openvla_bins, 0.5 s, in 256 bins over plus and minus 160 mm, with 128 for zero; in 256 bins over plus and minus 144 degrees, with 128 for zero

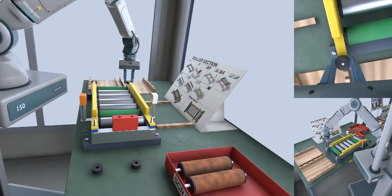R -104 -93 1020, -9 93 35, -98 -2 -18, 27. Base. Camera 367, 9 -93 -34

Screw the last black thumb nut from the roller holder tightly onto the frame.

128 129 128 123 180 147 49 128 128 128
